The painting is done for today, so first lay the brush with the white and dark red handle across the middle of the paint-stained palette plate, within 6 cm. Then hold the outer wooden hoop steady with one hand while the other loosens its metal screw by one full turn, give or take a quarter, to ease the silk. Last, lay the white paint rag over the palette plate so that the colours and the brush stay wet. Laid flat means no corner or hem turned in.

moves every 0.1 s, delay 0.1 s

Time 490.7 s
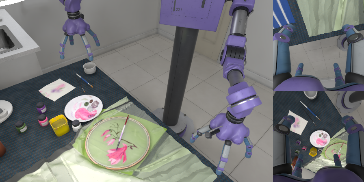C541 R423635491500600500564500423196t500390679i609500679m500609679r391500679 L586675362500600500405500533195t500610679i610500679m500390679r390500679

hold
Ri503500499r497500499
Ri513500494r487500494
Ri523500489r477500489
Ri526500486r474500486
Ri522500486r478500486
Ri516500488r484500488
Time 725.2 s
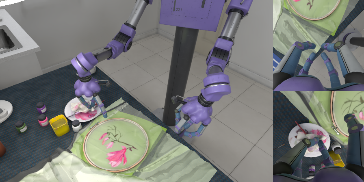C541 R438690437499600500434500425000t500490682i615500677m500508682r384500677 L552674386471596504443479579035t500527679i527500679m500473679r474500679

hold
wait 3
R503504498501500501500
R505508495
R506511493502500501500
R505510494501500502500
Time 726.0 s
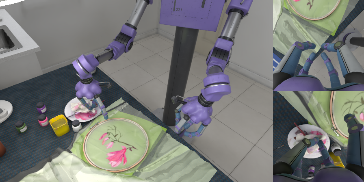C541 R439692436499600501434500425000t500490682i615500677m500508682r384500677 L552674386471596504443479579035t500527679i527500679m500473679r474500679

R505509494501500502500
R504509495
R504509495501500501500
R504509497
R502505498500500501500
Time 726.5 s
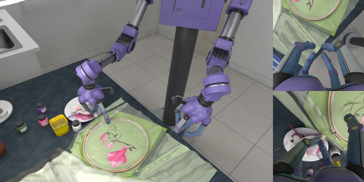C541 R441697433496600504434500425000t500490682i615500677m500508682r384500677 L552674386471596504443479579035t500527679i527500679m500473679r474500679

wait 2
R500500500
Rt500518489i501500500
R499502500t500509493i508500496m500488492r492500496
R498503499t500490498i517500491m500510498r483500491
R497503498t500478498i522500487m500519496r477500487
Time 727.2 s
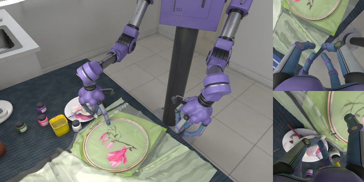C541 R442698433496600503434500425000t500489682i617500676m500508682r383500676 L552674386471596504443479579035t500527679i527500679m500473679r474500679

R498503499t500476499i520500487m500529498r478500485
R499502500i515500488m500524500
Ri509500492m500514501r492500493
Rt500499500m500504501
Rr498500498
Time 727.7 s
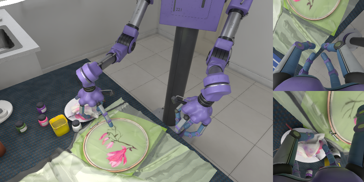C541 R441700432496600504434500425050t500465679i643500659m500534679r356500659 L552674386471596504443479579035t500527679i527500679m500473679r474500679

hold
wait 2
R500499500
R500492500
R500483500
R500477500
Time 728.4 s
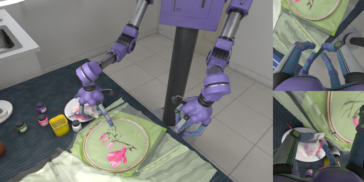C541 R441697432496600503434500425050t500465679i646500657m500535679r354500658 L552674386471596504443479579035t500527679i527500679m500473679r474500679

R499475500
R497476501
R494477504500499500500
R487478508500498499500
R480481513500498499500
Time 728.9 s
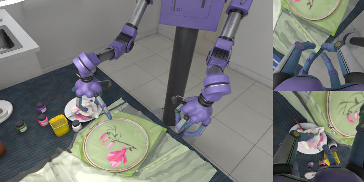C541 R439684434495600503435499424050t500465679i646500657m500535679r354500658 L552674386471596504443479579035t500527679i527500679m500473679r474500679

R473484517500497499500
R469488521500496498500
R466489522499496498500
R465490522499496498500
R467491521499496498500
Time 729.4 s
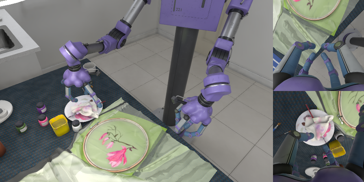C541 R424677444498600501440500420050t500465679i646500657m500535679r354500657 L552674386471596504443479579035t500527679i527500679m500473679r474500679

R470492518499497499500
R477494514500498499500
R485495510500498500500
R493498505500499500500
hold
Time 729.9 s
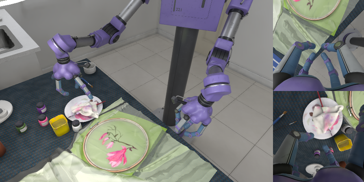C541 R411673452499600500444500417050t500465679i646500657m500535679r354500657 L552674386471596504443479579035t500527679i527500679m500473679r474500679

hold
hold
R500501499500497500500t500489500m500511500
R501502498500494500500
R503504497500491499500
R505506496500487499500
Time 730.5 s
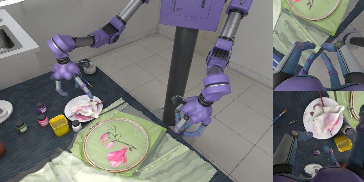C541 R411674451500600500448500415065t500457679i646500657m500541679r354500657 L552674386471596504443479579035t500527679i527500679m500473679r474500679

R505508496500483499500
R505509495500482498500
R506509495500481498500
R506509494499481499500
R506509495499481499500
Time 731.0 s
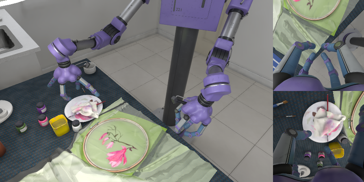C541 R414678449503600501476501403072t500454679i646500657m500545679r354500657 L552674386471596504443479579035t500527679i527500679m500473679r474500679

R505510495500481498500
R506510495500481498500
R506509495500481499500
R505509495500481499500
R505508494500481499500
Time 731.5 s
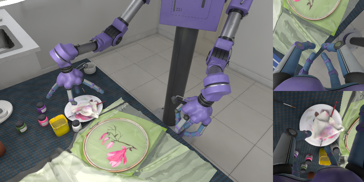C541 R417683446505600502511501401072t500454679i646500657m500545679r354500657 L552674386471596504443479579035t500527679i527500679m500473679r474500679

R506509494500481498500
R506510495499482498500
R505512496500484499500
R504513497500487500500
R503516497500491500500
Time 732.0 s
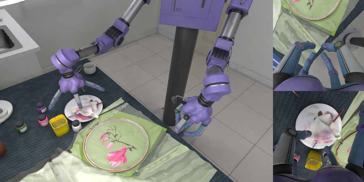C541 R420688444507600504544500410072t500454679i646500657m500545679r354500657 L552674386471596504443479579035t500527679i527500679m500473679r474500679

R501517499500495500500
R500517499
R500515499
R500510500
hold
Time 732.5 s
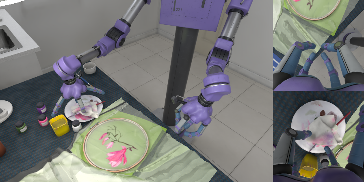C541 R421697443507600505552500415072t500454679i646500657m500545679r354500657 L552674386471596504443479579035t500527679i527500679m500473679r474500679

hold
hold
R500506502499500499500
R500511503
R500513503
